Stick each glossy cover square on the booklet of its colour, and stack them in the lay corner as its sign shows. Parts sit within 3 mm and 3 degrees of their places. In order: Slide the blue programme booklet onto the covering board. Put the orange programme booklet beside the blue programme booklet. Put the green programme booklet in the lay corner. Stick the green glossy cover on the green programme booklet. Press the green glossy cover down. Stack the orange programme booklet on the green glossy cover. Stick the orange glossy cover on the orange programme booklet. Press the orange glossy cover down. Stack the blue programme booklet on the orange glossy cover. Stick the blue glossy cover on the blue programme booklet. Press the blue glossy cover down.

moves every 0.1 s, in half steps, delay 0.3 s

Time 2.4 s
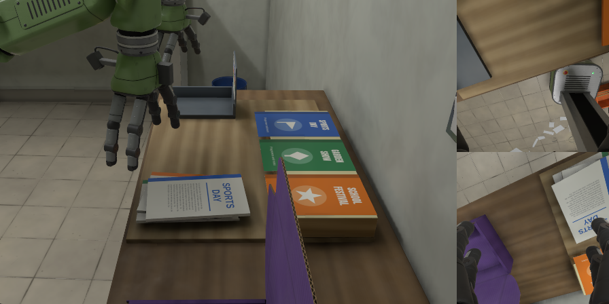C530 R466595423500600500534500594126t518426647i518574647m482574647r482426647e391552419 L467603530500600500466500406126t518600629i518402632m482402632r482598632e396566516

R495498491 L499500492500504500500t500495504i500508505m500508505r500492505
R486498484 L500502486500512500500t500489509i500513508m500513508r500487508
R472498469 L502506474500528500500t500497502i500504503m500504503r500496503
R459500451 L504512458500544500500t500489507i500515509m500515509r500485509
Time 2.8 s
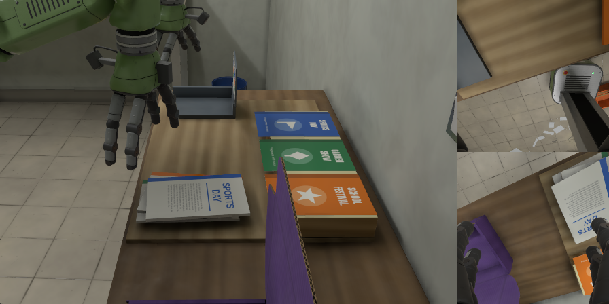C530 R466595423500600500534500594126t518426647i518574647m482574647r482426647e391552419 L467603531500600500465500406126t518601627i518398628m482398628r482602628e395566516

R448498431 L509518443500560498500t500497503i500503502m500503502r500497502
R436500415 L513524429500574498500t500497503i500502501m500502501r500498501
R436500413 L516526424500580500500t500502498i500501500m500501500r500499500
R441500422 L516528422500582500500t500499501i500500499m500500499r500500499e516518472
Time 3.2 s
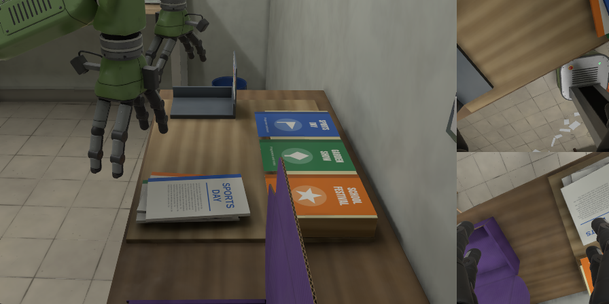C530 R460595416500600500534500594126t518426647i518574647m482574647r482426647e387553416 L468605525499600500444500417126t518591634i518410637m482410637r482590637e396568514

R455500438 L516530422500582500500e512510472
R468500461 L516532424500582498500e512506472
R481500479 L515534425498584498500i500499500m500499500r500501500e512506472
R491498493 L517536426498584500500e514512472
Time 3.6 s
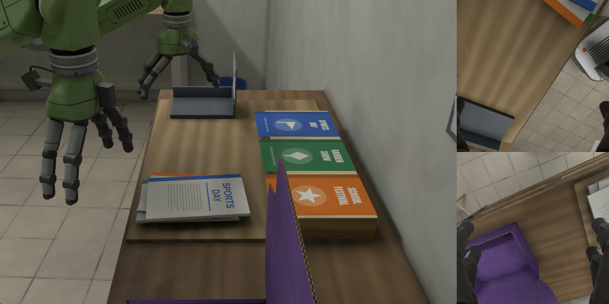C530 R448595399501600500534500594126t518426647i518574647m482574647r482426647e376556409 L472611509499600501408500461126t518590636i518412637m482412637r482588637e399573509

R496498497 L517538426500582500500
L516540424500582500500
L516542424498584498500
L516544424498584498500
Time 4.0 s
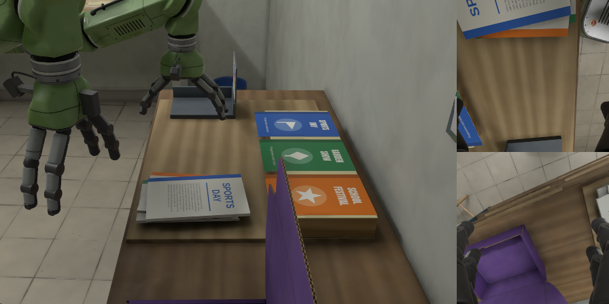C530 R445595395500600500534500594126t518426647i518574647m482574647r482426647e373557407 L476619493499600501402499519126t518589637i518411637m482411637r482589637e401574503

L515544425498582498500
L514546423498582500500
L513546429500578500500
L514540437500570498500
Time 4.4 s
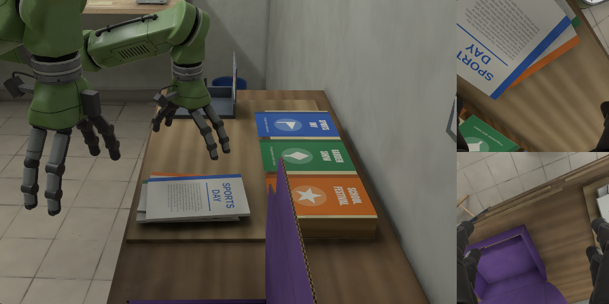C530 R446595395500600500534500594126t518426647i518574647m482574647r482426647e373557407 L480628477500600501430499572126t518589637i518411637m482411637r482589637e406580496

L510530451498554498500
L505520468498536498500
L501510482498520498500
hold
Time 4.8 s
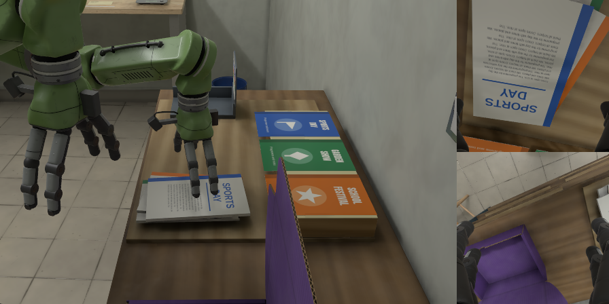C530 R446595395500600500534500594126t518426647i518574647m482574647r482426647e373557407 L483638463500600501476499597126t518589637i518411637m482411637r482589637e410584489

L498498500500502500500
hold
L498498502
hold
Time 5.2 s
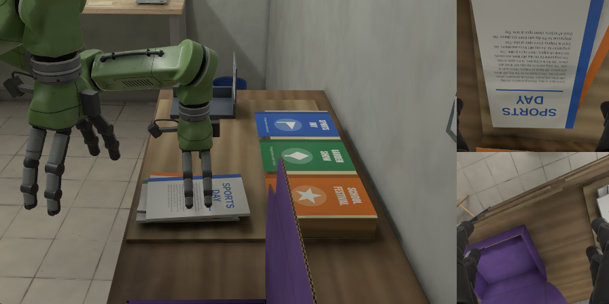C530 R445595395500600500534500594126t518426647i518574647m482574647r482426647e373557407 L484640460500600500489500599126t518589637i518411637m482411637r482589637e411585487

hold
R494498499
hold
hold
hold
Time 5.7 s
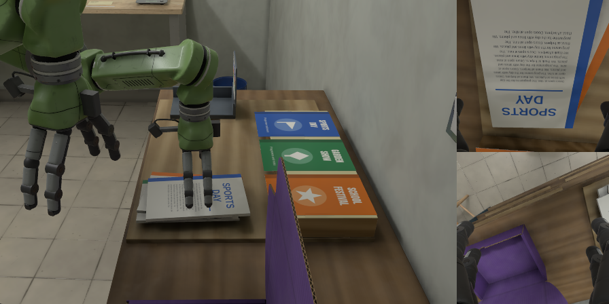C530 R445595395500600500534500594126t518426647i518574647m482574647r482426647e373557407 L484640460500600500489500599126t518589637i518411637m482411637r482589637e412584487

L498510502
L498524502
L498538502
L498544502
L498536502
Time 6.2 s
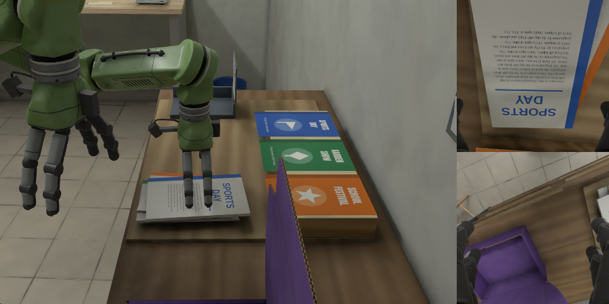C530 R445595395500600500534500594126t518426647i518574647m482574647r482426647e373557407 L484640460500600500489500599126t518589637i518411637m482411637r482589637e412585487

L498522502
L498510502
hold
L496498501500498500500
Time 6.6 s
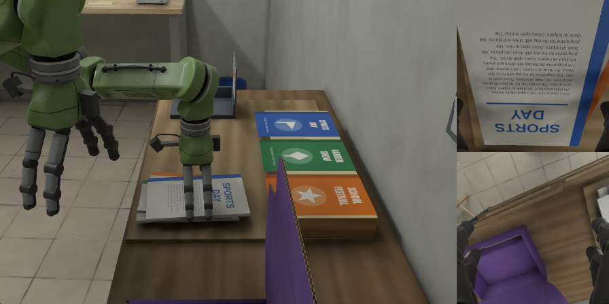C530 R445595395500600500534500594126t518426647i518574647m482574647r482426647e373557407 L484649460500600500489500599126t518589637i518411637m482411637r482589637e411587487

Lt500497502i500503502m500503502r500497502
L498498500t500492506i500509506m500509506r500491506
Lt500488508i500512508m500512508r500488508
Lt500488507i500512507m500512507r500488507
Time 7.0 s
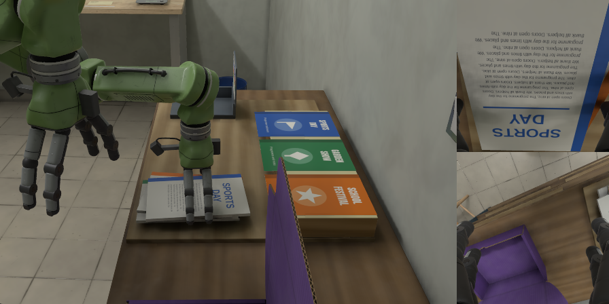C530 R445595395500600500534500594126t518426647i518574647m482574647r482426647e373557407 L484650460500600500488500599126t518589637i518411637m482411637r482589637e411588487

Lt500498500i500501500m500501500r500498501
Lt500497501i500505502m500505502r500494502
Lt500493502i500511504m500511504r500489504
L496502499498500500500t500491504i500513505m500513505r500486505
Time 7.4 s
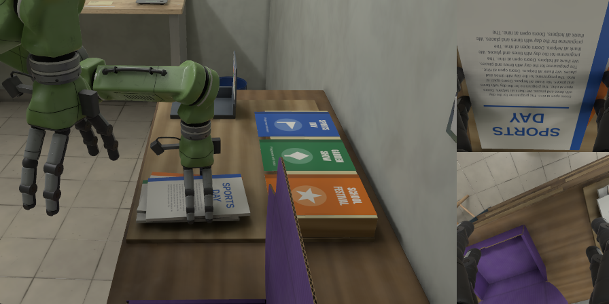C530 R445595395500600500534500594126t518426647i518574647m482574647r482426647e373557407 L484650460500600501488499599126t518582643i518420643m482419643r482582642e412588487

hold
Li500511504m500511504
hold
hold
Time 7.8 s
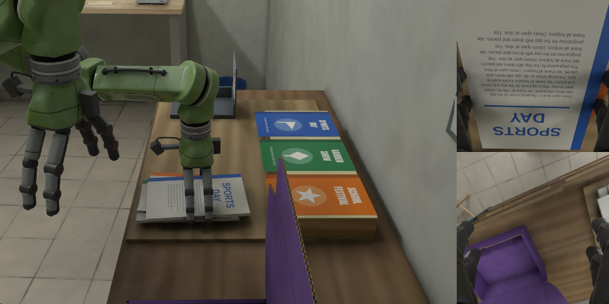C530 R445595395500600500534500594126t518426647i518574647m482574647r482426647e373557407 L484650460500600500488500599126t518581642i518421643m482421643r482581642e412588487

L496496501
L497490508
L496480524
L497472544
L495478572500502500500
L493490596500504500500
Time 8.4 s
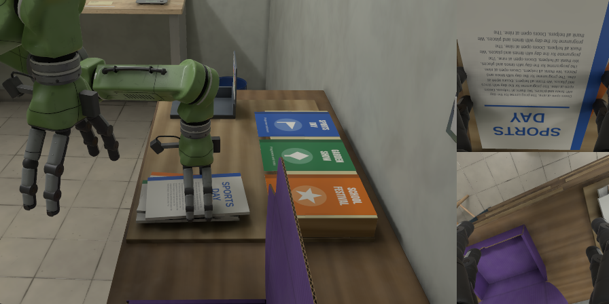C530 R445595395500600500534500594126t518426647i518574647m482574647r482426647e373557407 L484649461500600500488500599126t518581642i518421643m482421643r482581642e411588487

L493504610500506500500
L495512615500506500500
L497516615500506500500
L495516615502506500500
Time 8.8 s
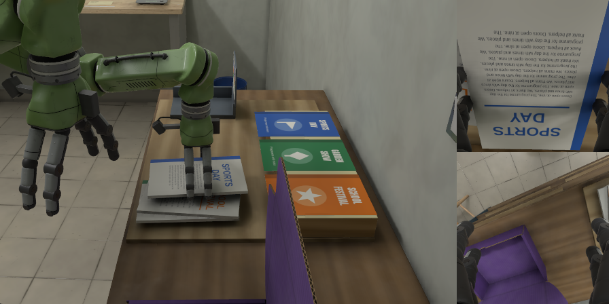C530 R445595395500600500534500594126t518426647i518574647m482574647r482426647e372557407 L483646477500600500490500600126t518581643i518421643m482421643r482581642e409589494

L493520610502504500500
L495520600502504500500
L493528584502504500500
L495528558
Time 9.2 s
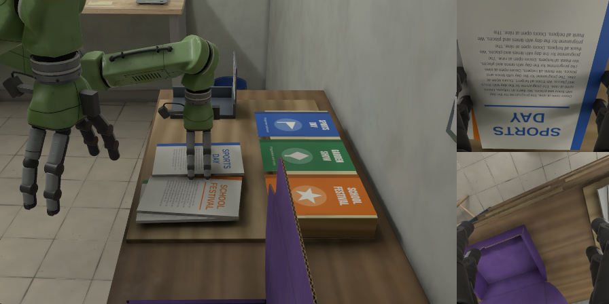C530 R445595395500600500534500594126t518426647i518574647m482574647r482426647e373557407 L483650501500600499495501600126t518581643i518421643m482420643r482580642e406593504

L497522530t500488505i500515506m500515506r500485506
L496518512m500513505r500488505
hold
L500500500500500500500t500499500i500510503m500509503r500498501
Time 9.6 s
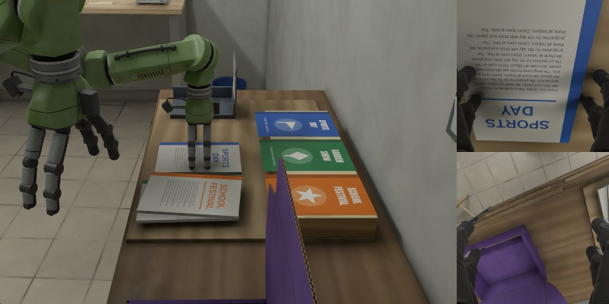C530 R445595395500600500534500594126t518426647i518574647m482574647r482426647e373557407 L483654516500600498497502600126t518573646i518428646m482428646r482569647e405595511

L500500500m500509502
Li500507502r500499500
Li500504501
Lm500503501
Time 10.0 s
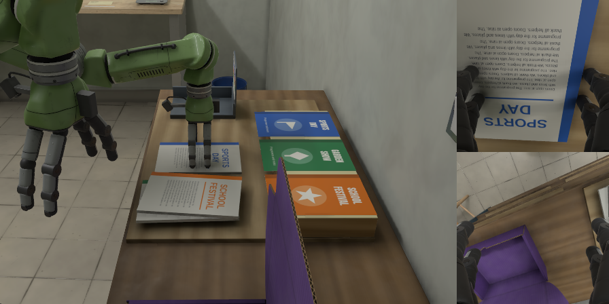C530 R445595395500600500534500594126t518426647i518574647m482574647r482426647e373557407 L483654517501600496497504600116t518565649i518433649m482434649r482563650e406595512

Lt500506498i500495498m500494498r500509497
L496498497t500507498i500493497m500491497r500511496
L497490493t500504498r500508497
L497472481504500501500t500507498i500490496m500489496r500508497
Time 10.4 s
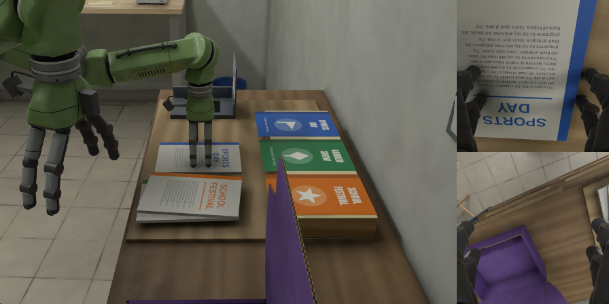C530 R445595395500600500534500594126t518426647i518574647m482574647r482426647e373557407 L483654517501600496497504600117t518566649i518433649m482434649r482563650e406595512

L495452467506500501500t500511495i500489495m500489495r500511495
L494448445506500501500t500515492i500486492m500486492r500516491
L494458420506502501500t500513492i500489493m500489493r500513492
L493476402504504503500m500493495
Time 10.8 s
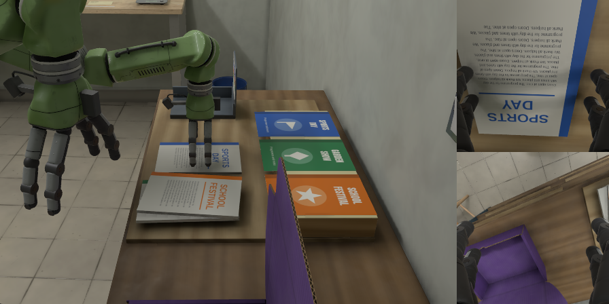C530 R445595395500600500534500594126t518426647i518574647m482574647r482426647e373557407 L483651515500600498497502600126t518574646i518424645m482424645r482574646e406594512

L494488392500506502500t500503497
L495494386498508500500
L493496386500508500500
L493496390500508500500
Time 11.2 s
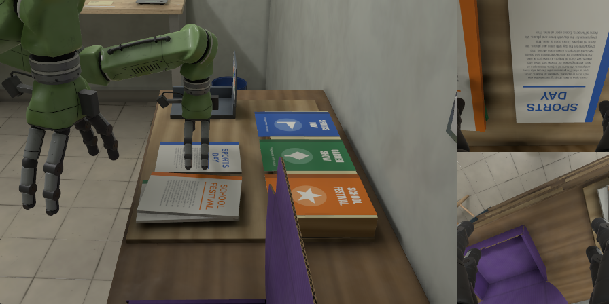C530 R445595395500600500534500594126t518426647i518574647m482574647r482426647e373557407 L482644498500600502499498600126t518589637i518412638m482412638r482588638e406591505

L494496394498508500500
L493498416498506500500
L495498441
L497498469498502500500
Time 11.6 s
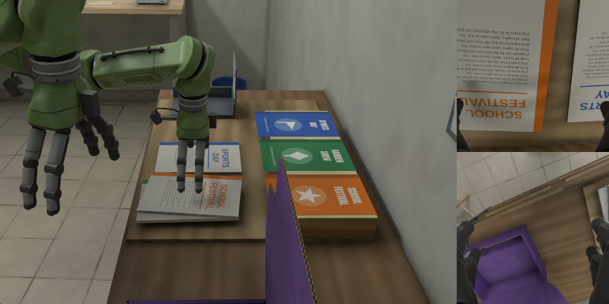C530 R445595395500600500534500594126t518426647i518574647m482574647r482426647e373557407 L482643475500600502505498600126t518589637i518411637m482411637r482589637e407589495

hold
hold
hold
hold
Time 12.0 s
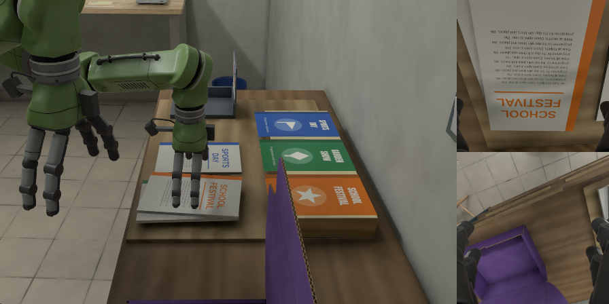C530 R445595395500600500534500594126t518426647i518574647m482574647r482426647e373557407 L481643464500600502507498600126t518589637i518411637m482411637r482589637e409587489

hold
L496498499
L496496499
hold
hold
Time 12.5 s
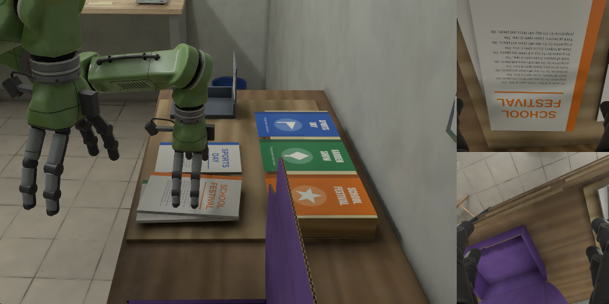C530 R445595395500600500534500594126t518426647i518574647m482574647r482426647e373557407 L481643464500600501507499600126t518589637i518411637m482411637r482589637e408587489

hold
L498508502
L497520504
L499532506
L499538506498500500500
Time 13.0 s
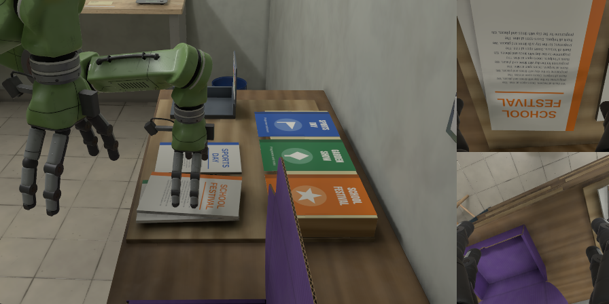C530 R445595395500600500534500594126t518426647i518574647m482574647r482426647e373557407 L481643464500600501507499600126t518589637i518411637m482411637r482589637e408587489

L497532504
L498522502
hold
hold
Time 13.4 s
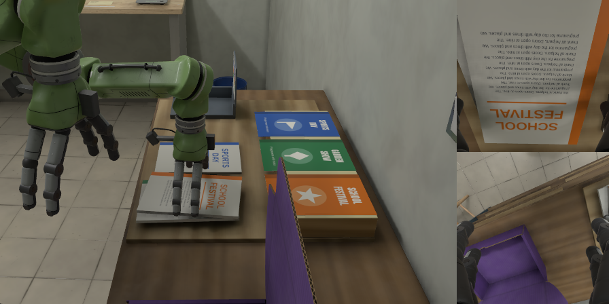C530 R445595395500600500534500594126t518426647i518574647m482574647r482426647e373557407 L481650465499600500507500600126t518589637i518411637m482411637r482589637e408589490

hold
Lt500496503i500507504m500506504r500494504
Lt500490507i500512508m500512508r500488508
Lt500489508i500512508m500512508r500488508
Lt500490506i500512506m500512506r500489506
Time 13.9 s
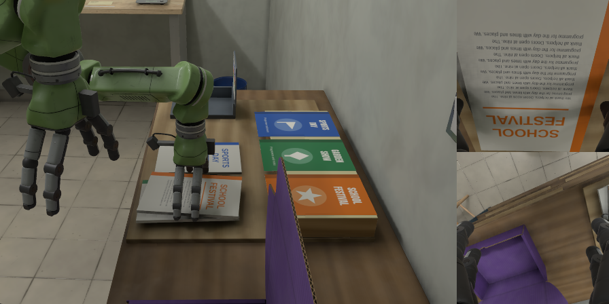C530 R445595395500600500534500594126t518426647i518574647m482574647r482426647e373557407 L481652465500600500507500600126t518589637i518411637m482411637r482589637e408590490

Lt500503499i500508504m500508504r500500499
Lt500501499i500506503r500494503
Lt500496501i500510504m500511504r500488505
Lt500491503i500517506m500517506r500481507
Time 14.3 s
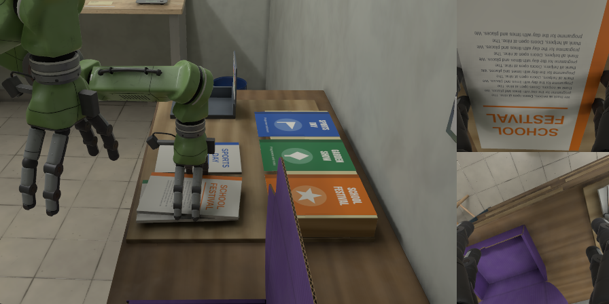C530 R445595395500600500534500594126t518426647i518574647m482574647r482426647e373557407 L481651465500600500507500600126t518580644i518418643m482418643r482580644e408590490

Lt500491503i500518506m500519506
Li500518506r500481506
Lt500493503m500518506r500482506
Li500517506
hold
L495502503
L497496504
L496488512
L498476526
L499472548
L497478570500496500500e495506530
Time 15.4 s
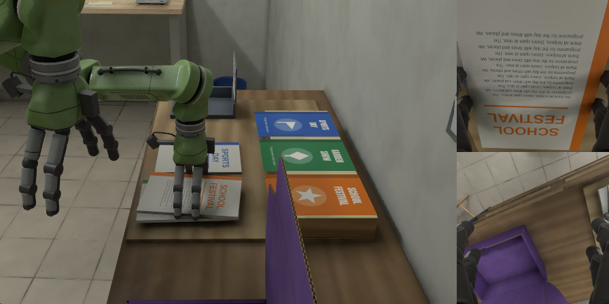C530 R445595395500600500534500594126t518426647i518574647m482574647r482426647e373557407 L481651465500600499507501600126t518580643i518420643m482420643r482580644e408590490

L499488589500494500500e493512535
L499498601502492500500e494512540
L500504605502490500500e496510540
L500506605502490500500
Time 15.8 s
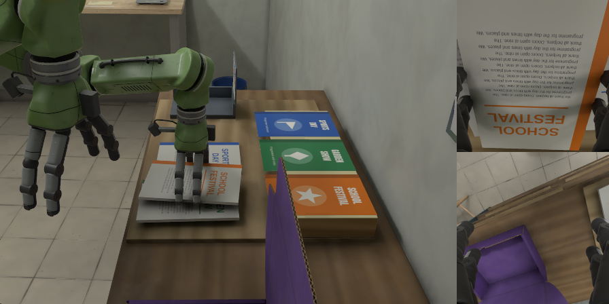C530 R445595395500600500534500594126t518426647i518574647m482574647r482426647e373557407 L481647474500600500506500600126t518580643i518421644m482420643r482580643e407590494

L499510599500492500500
L499514589500494500500
L497520572502496500500
L498522550
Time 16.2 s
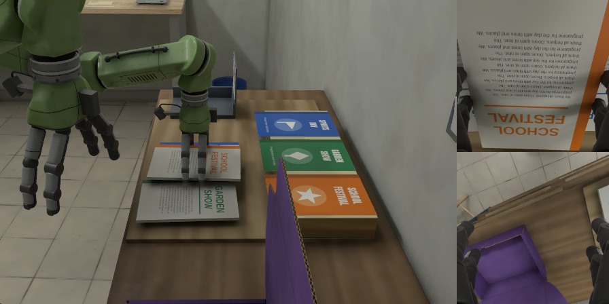C530 R445595395500600500534500594126t518426647i518574647m482574647r482426647e373557407 L482648495500600500500500600126t518580643i518421644m482420643r482580643e405593503

L498520528502498498500
L498512512
L497506504
hold
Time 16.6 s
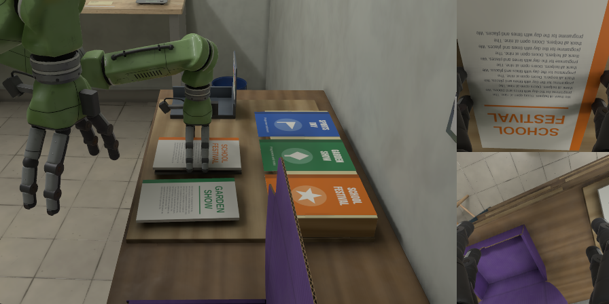C530 R445595395500600500534500594126t518426647i518574647m482574647r482426647e373557407 L482652511499600500497500600126t518580643i518421644m482420643r482580643e405594509

hold
hold
L498500500500500500500t500495502i500513505m500513505r500487505
Lt500498501i500504502m500504502r500496502
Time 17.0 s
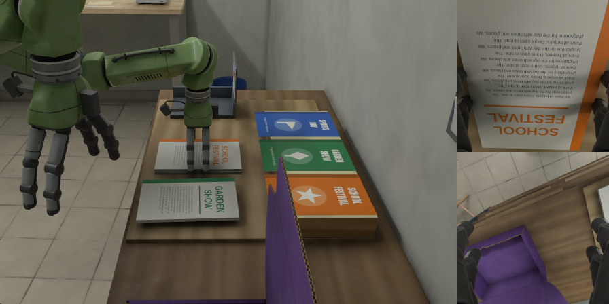C530 R445595395500600500534500594126t518426647i518574647m482574647r482426647e373557407 L482655513500600500496500600126t518580643i518421644m482420643r482580643e405595510

L496498497t500501500i500499500m500499500r500501500
Lt500501499i500499499m500499499r500501499
Lt500502499i500498499m500498499r500501499
L498498500t500502498i500498498m500498498r500502498
Lt500505496i500494496m500494496r500506495
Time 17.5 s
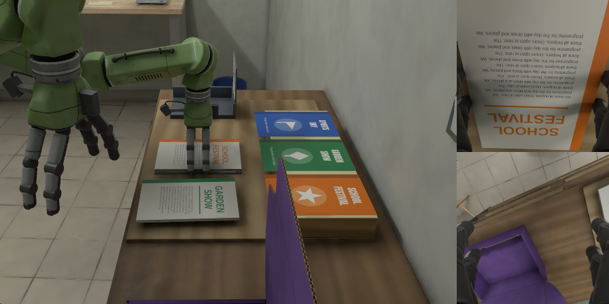C530 R445595395500600500534500594126t518426647i518574647m482574647r482426647e373557407 L482655513500600500496500600126t518581643i518419643m482419643r482581643e405595510

Lt500506495i500493495m500494495r500507495
hold
Lm500497498
L496496499t500501500m500498499
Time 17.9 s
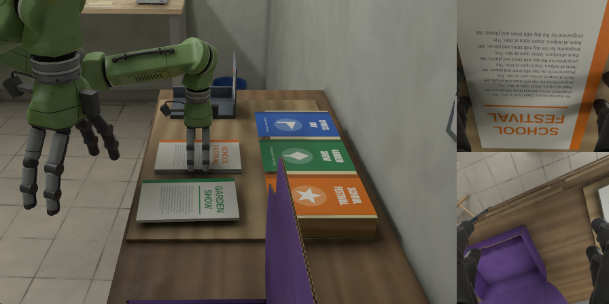C530 R445595395500600500534500594126t518426647i518574647m482574647r482426647e373557407 L482655513500600500496500600126t518584640i518417641m482417641r482583641e405595510

L496490497
L497480491
L497464477
L496454461
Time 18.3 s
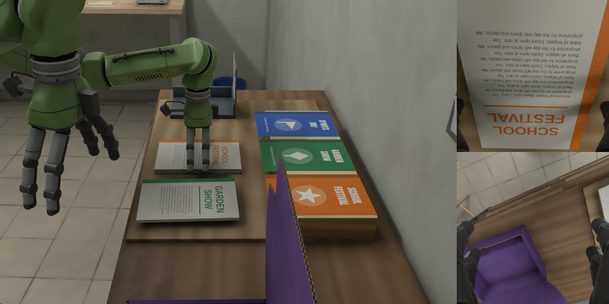C530 R445595395500600500534500594126t518426647i518574647m482574647r482426647e373557407 L482655513500600500496500600126t518589637i518411637m482411637r482589637e405595510

L495456439
L492468420
L492480404500498500500
L492490396
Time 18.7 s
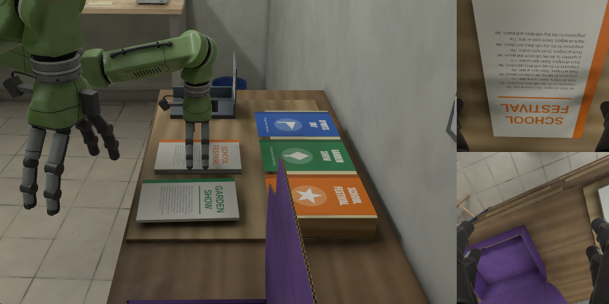C530 R445595395500600500534500594126t518426647i518574647m482574647r482426647e373557407 L482648508500600500496500600126t518589637i518411637m482411637r482589637e405593508

L492494392
L492496394498498502500
L491496398
L492496408498498500500
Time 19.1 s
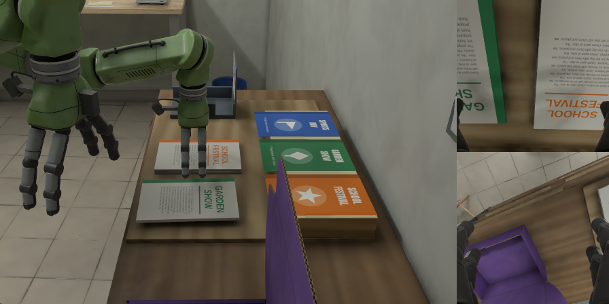C530 R445595395500600500534500594126t518426647i518574647m482574647r482426647e373557407 L481644490500600501495499600126t518589637i518411637m482411637r482589637e405591501

L493496430
L495496455
L497498479
hold
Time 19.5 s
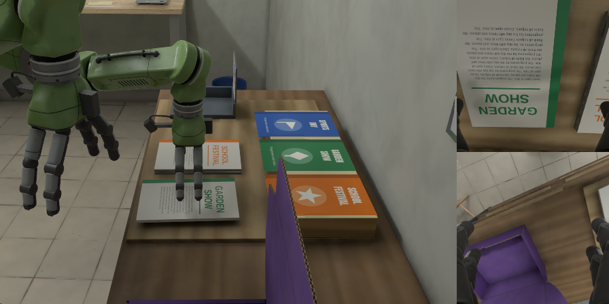C530 R445595395500600500534500594126t518426647i518574647m482574647r482426647e373557407 L480644468499600501494499600126t518589637i518411637m482411637r482589637e406588492

L498498502
hold
L498500502
L498510502
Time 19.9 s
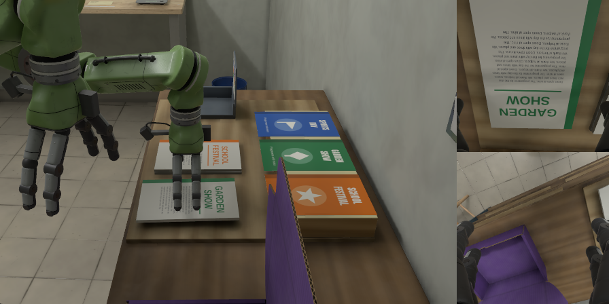C530 R445595395500600500534500594126t518426647i518574647m482574647r482426647e373557407 L479643462500600500494500600126t518589637i518411637m482411637r482589637e407587489

L498522502
L498536500
L498544500
L498536500
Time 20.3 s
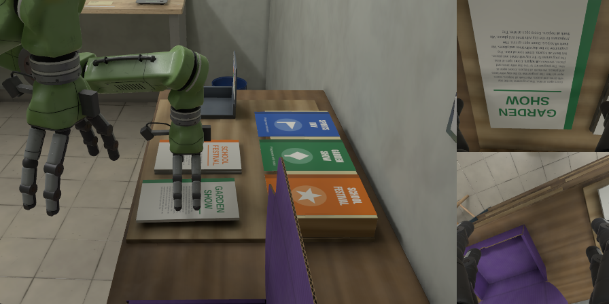C530 R445595395500600500534500594126t518426647i518574647m482574647r482426647e373557407 L479644462500600500494500600126t518589637i518411637m482411637r482589637e407587489

L498522502
L498508502
hold
L498498500
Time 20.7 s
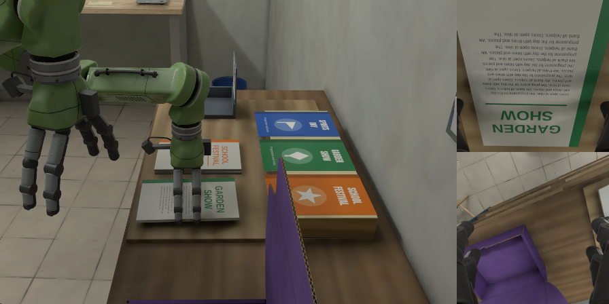C530 R445595395500600500534500594126t518426647i518574647m482574647r482426647e373557407 L479652462499600500494500600126t518589637i518411637m482411637r482589637e407590489

Lt500497502i500504502m500503502r500497502
Lt500491506i500510506m500508506r500491506
Lt500488508i500513508m500512508r500488508
Lt500489507i500511507m500512507r500488507
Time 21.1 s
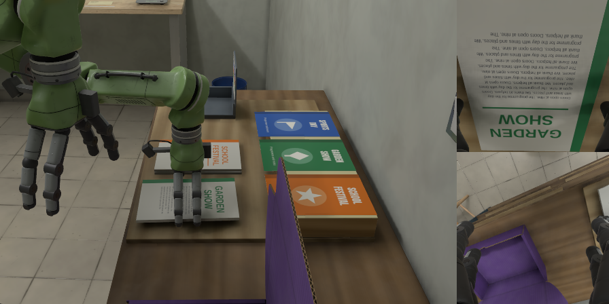C530 R445595395500600500534500594126t518426647i518574647m482574647r482426647e373557407 L479654463500600500494500600126t518589637i518411637m482411637r482589637e407590489

Lt500499501i500499500m500502501r500499500
Lt500499499i500504501m500505501r500496501
Lt500496500i500510503m500511503r500491503
Lt500493502i500514505m500514505r500487505
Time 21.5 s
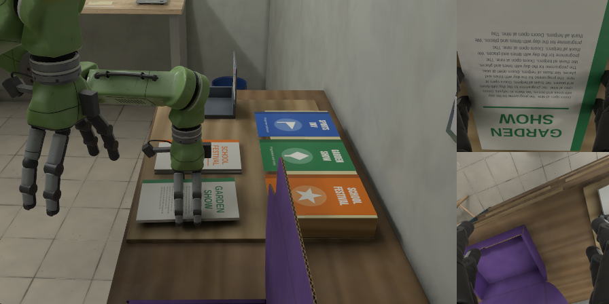C530 R445595395500600500534500594126t518426647i518574647m482574647r482426647e373557407 L479653463500600500494500600126t518580644i518419643m482419643r482581643e407590489

Lm500512505
Li500511504
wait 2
L498494502t500493503
L497488506
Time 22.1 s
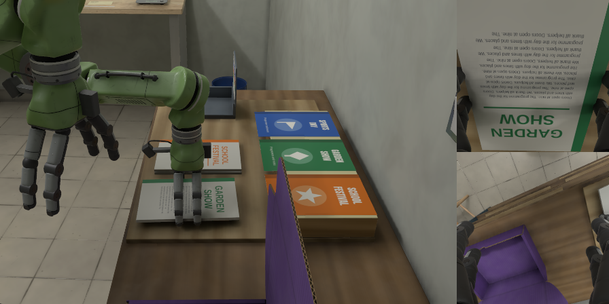C530 R445595395500600500534500594126t518426647i518574647m482574647r482426647e373557407 L479654463500600500494500600126t518581642i518420643m482420643r482581642e407590489

L497478520
L496472540
L494472566
L492478590
L492488606
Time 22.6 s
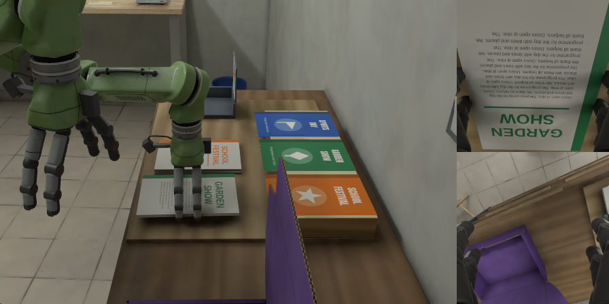C530 R445595395500600500534500594126t518426647i518574647m482574647r482426647e373557407 L479651465500600500494500600126t518580642i518420643m482420643r482581642e406590490

L492496616500502500500
L492500618
L490500616502502500500i500510504m500510504
L490498616
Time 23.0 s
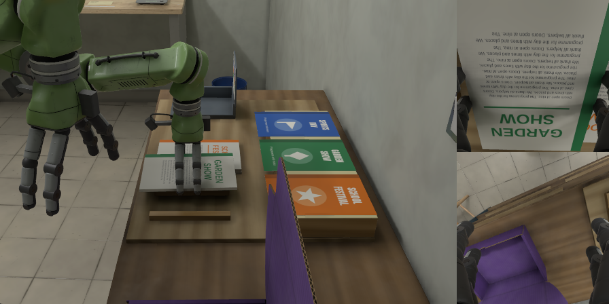C530 R445595395500600500534500594126t518426647i518574647m482574647r482426647e373557407 L478648484500600500494500600126t518580642i518420643m482420643r482581642e403591498

L490498616
L492498616502502500500
L490498616
L490498616
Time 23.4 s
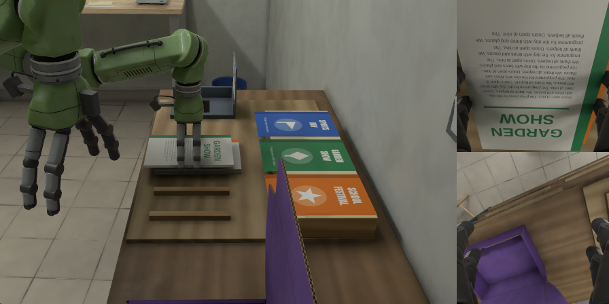C530 R445595395500600500534500594126t518426647i518574647m482574647r482426647e373557407 L477648509500600500496500600126t518580642i518420643m482420643r482581642e400593507

L493498614
L493500612502502498500
L495498609
L496498607
